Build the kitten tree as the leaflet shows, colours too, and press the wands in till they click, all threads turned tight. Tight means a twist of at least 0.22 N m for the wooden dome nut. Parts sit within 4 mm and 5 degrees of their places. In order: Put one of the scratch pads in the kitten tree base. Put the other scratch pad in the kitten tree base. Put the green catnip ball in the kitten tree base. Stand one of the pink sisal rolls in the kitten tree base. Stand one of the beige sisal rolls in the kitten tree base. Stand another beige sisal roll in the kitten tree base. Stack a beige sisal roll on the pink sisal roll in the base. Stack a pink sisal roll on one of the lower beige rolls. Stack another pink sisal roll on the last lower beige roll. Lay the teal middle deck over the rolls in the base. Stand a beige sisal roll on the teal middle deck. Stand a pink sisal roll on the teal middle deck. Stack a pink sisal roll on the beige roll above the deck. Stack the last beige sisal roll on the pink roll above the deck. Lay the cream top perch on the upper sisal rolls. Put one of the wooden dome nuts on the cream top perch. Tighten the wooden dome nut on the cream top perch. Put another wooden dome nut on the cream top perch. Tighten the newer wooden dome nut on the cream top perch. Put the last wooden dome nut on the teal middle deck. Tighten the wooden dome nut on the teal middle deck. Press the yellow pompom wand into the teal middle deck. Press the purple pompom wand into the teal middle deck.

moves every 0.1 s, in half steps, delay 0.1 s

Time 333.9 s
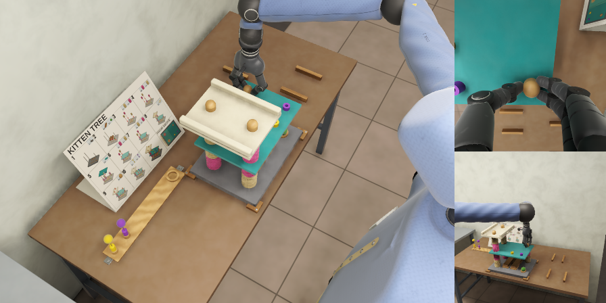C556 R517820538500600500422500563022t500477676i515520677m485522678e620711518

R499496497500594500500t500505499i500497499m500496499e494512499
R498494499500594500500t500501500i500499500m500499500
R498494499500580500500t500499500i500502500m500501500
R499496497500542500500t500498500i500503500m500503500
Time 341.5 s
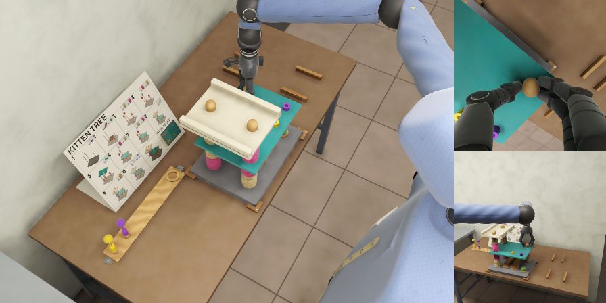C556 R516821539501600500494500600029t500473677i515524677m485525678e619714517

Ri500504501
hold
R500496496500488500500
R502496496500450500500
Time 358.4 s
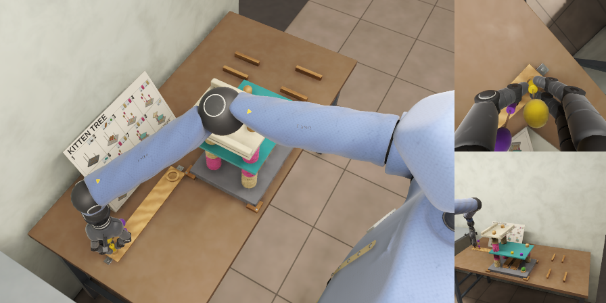C556 R403861406500600501401500485002t500487675i515514677m485510677e496723433

R502474501
R502452501500498500500
R506424501500492500500
R514406504500488500500e505430528
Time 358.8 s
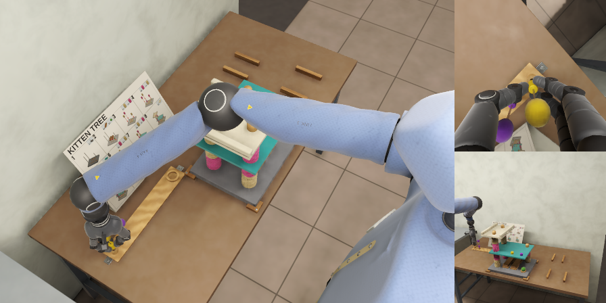C556 R403856407500600501401500484002t500487675i515514677m485509677e497719436

R521396512501482498500t500519491i500482492m500487494
R529396518499476497500t500521489i500480491m500485493
R537400521499474497500t500524488i500478490m500483492
R542402528499474497500e531420552
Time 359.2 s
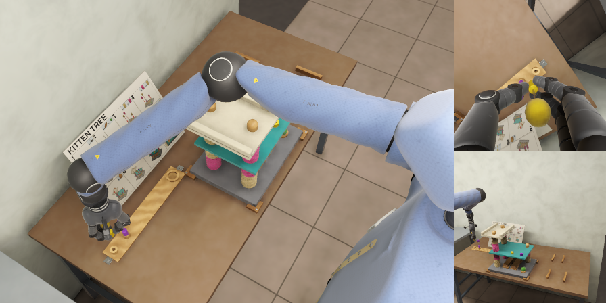C556 R407835409499600501404500471001t500488675i515514677m485509677e500702445

R545408532498472499500t500523488i500476489m500487494e534418546
R548410535499470497500e538424546
R551412539499470497500e543428546
R553414544499468497500
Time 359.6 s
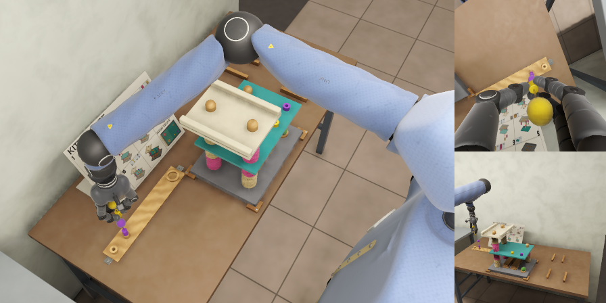C556 R417814417499600501412500452000t500489675i515514678m485505675e509683457

R555418547499468497500
R556424550499468497500i500475488m500490495
R558428555501466498500
R559432558501466498500e559438538
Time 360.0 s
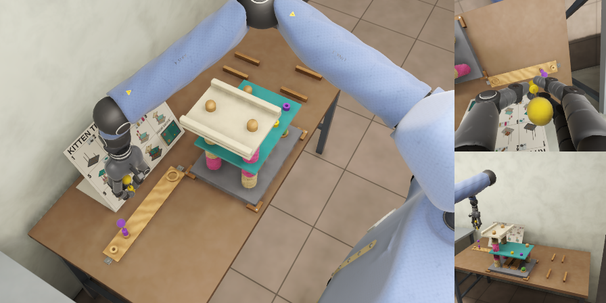C556 R429797428499600500427500432000t500489675i515514678m485505675e521667469

R559436558499466497500e564440538
R559440562499466497500e565446536
R561444568501464498500e569450536
R562448570501464498500e570454534
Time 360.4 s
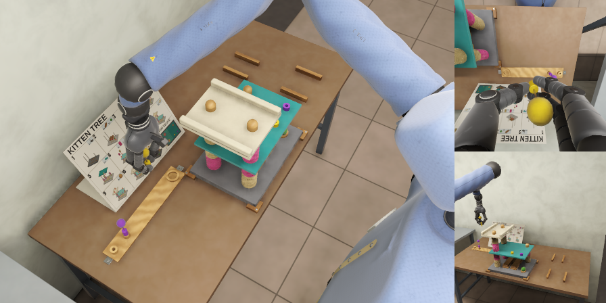C556 R442783441499600500446500416000t500489675i515514678m485505675e536653478

R564452571501466498500e569460532
R562456572501466498500e572464531
R563460573501466498500e571468528
R563464575501466498500m500491496e572470526
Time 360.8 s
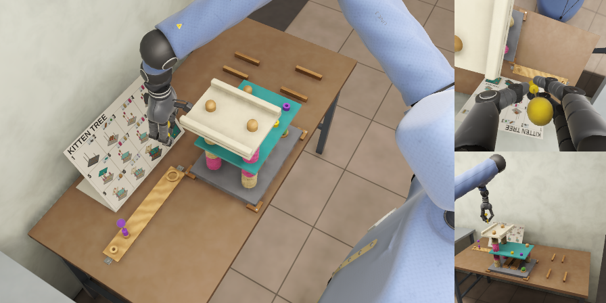C556 R456773458499600500471500404000t500489675i515514678m485505675e554643486

R566468576501464498500e572474526
R566470576501466498500e574490531
R566474576501468498500e578510540
R569480575501468498500i500474487
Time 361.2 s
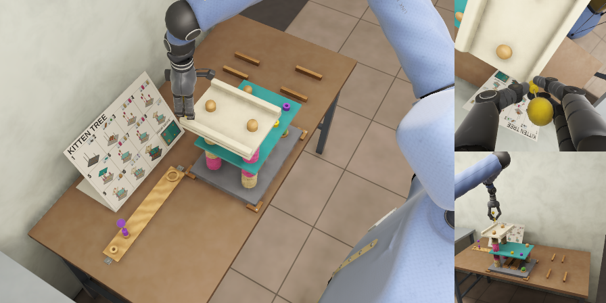C556 R470766475499600500497500400000t500489675i515514678m485505675e571637493

R570484578501468498500
R570486574500468500500e575522534
R572492573502468501500e578528536
R577502573503470499500
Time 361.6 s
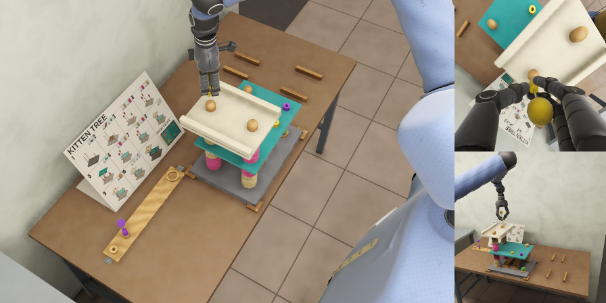C556 R486763493499600499522499402000t500489675i515514678m485505675e590639500

R579510567501472498500
R580520556501472498500
R582532546503472499500e576542526
R583542536502474501500i500473486m500492497e577556529
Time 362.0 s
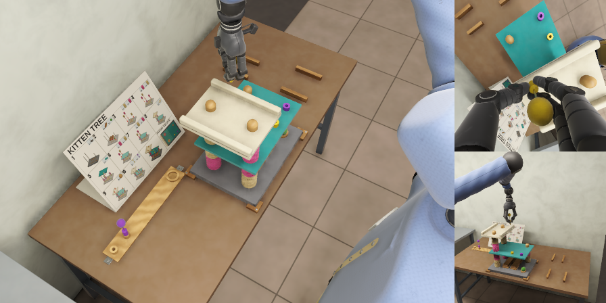C556 R503766508500600499544499410000t500489675i515514678m485505675e607643506

R582558522500476500500e569550523
R577568504501480498500e561554521
R569574488503486499500e557576524
R563580478503492499500t500522489i500474487m500493497e554570520
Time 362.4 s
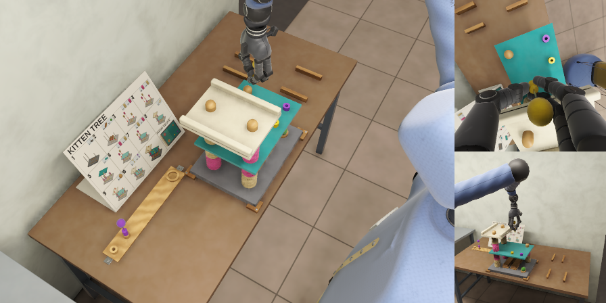C556 R521778514500600499560499420000t500489675i515514677m485505676e623654511

R558582469t500516492i500478489m500497499e540556514
R549580465e528548511
R540576461t500515493i500479490m500499500e520544509
R531564466t500516492i500478489m500497499
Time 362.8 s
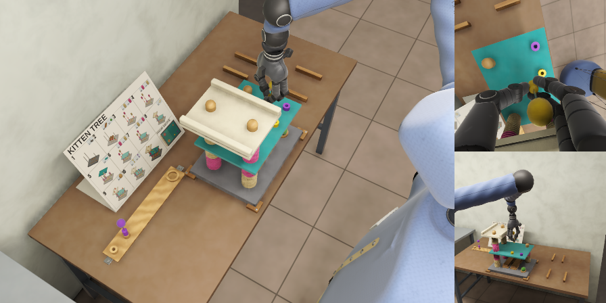C556 R534797508500600500563500422000t500488675i515514677m485505676e632667514

R516540479t500519491i500476488m500495498
R509524489t500520489i500481492m500488493e513534506
R503510493t500518491i500483493m500491495e517534506
R502506495t500516492i500484494m500493496e514524504
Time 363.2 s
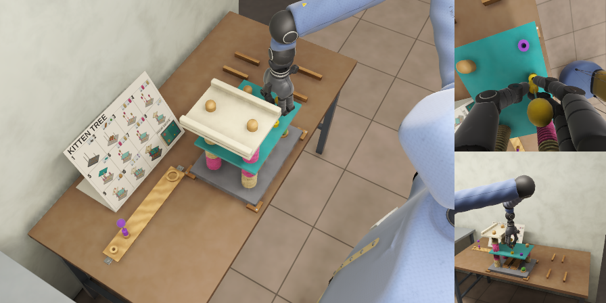C556 R538808504500600500562500422000t500488675i515514678m485505676e634674515

R500500496e505514502
R500498496e504508502
Re502504501
hold
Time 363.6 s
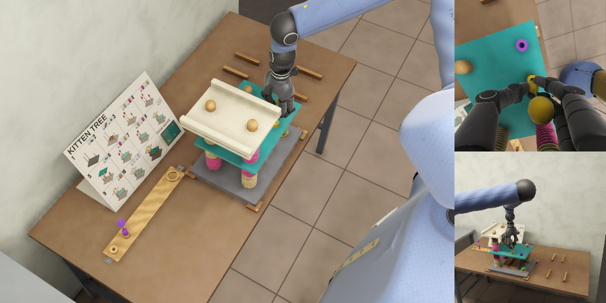C556 R539809503500600500562500422000t500489675i515515678m485505675e635677516

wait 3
R499496497
R497496497
hold
hold
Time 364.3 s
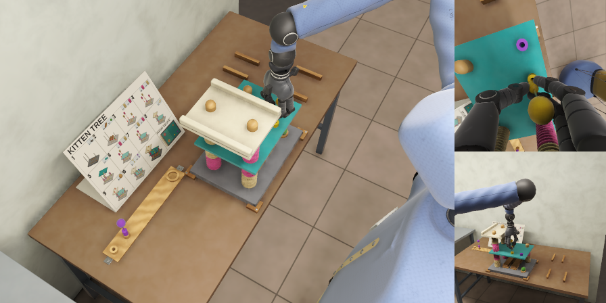C556 R538809503500600500562500422000t500489675i515515678m485505675e635677516

hold
R502498496498500499500
R500498496497500497500
R499500497498500495500
R496500498499500493500i500483492m500494497
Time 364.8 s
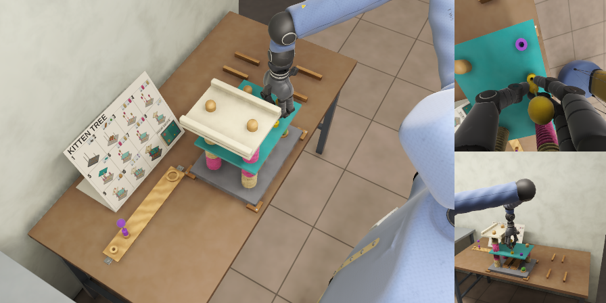C556 R538809503502600499563498422000t500489675i515515678m485505675e634677516

R499502497499500493500
R499502497499500493500
R499504497497500492500
R497504497
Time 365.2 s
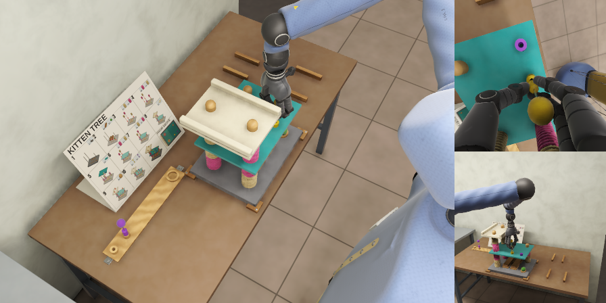C556 R538810503506600498562494422000t500489675i515515678m485505675e629676516

R499510497500500496500
R502514496
R500512496
R499508497
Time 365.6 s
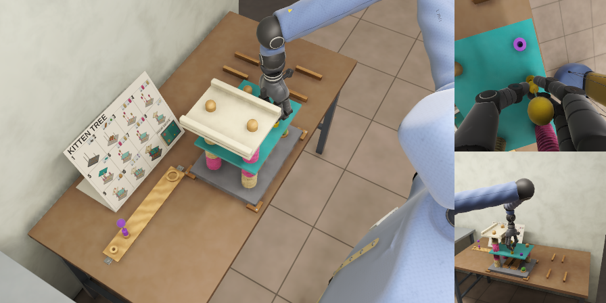C556 R538813503510599497562491422000t500489675i515515678m485505675e625677517

R501506498
hold
R499500497
R499498497
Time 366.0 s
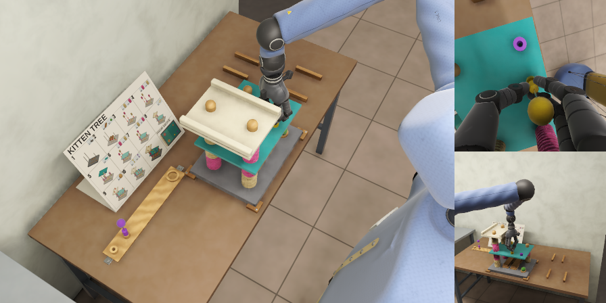C556 R538815503510599497562491422000t500489675i515515678m485505675e624678517

hold
hold
R500502496
R500508496
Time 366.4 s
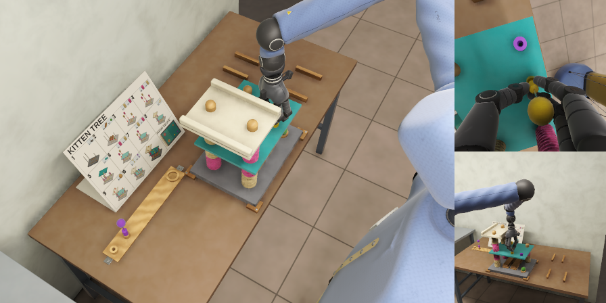C556 R538815503510599497562491422000t500489675i515515678m485505675e624678517

R499510497
R499510497t500518491i500480491m500493497
R500514496t500520489i500478490m500491496
R502516496t500523488i500475489m500489495e497506501
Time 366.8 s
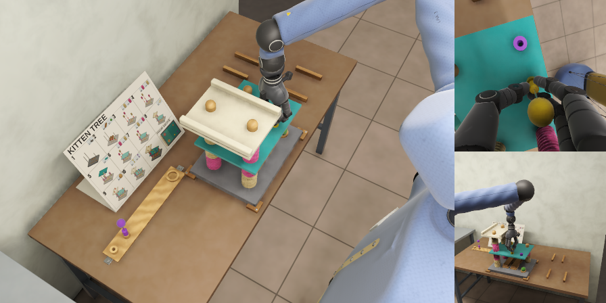C556 R538816503510599497562491422000t500489674i515515677m485505675e624679517

R500516496i500478491m500487494
R501518494
hold
R501516494
R501510494499500502500
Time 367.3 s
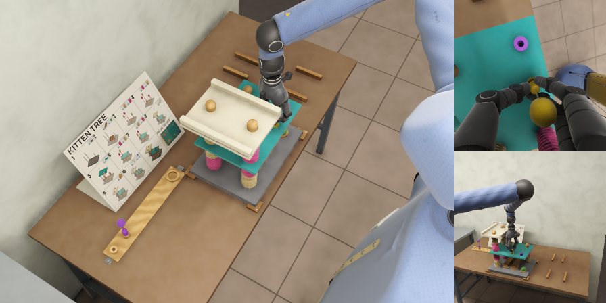C556 R538817504510599497562491422000t500491673i515516677m485502674e623679517

R501504494
R502500492
R502496492
R501494494
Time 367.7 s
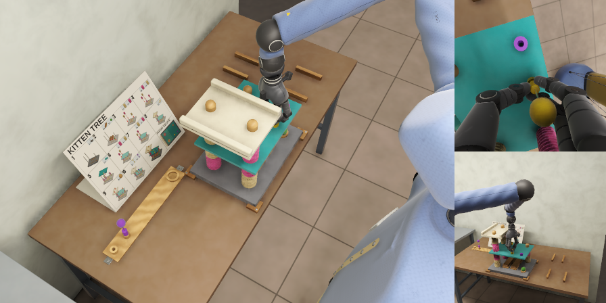C556 R538816504510599497562491422000t500491674i515516677m485502674e623679517

hold
hold
R502496496500500500500
hold
hold
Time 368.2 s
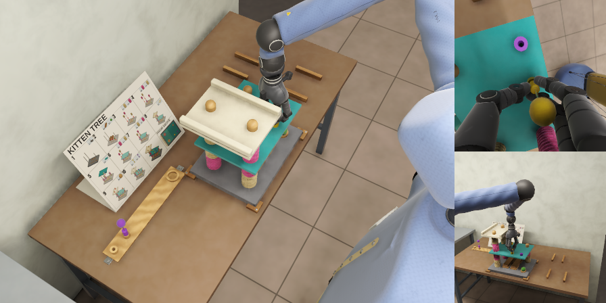C556 R538816504510599497562491422000t500490674i515516678m485502674e624679517

hold
Rt500513494i500486495m500494497
Rt500502499i500497499m500499499
Rt500499500i500501500m500501500
Rt500498500i500502500m500503500
Rt500497500i500503500m500504500
Rt500493500i500507500m500511501
Rt500481501i500517500m500522502
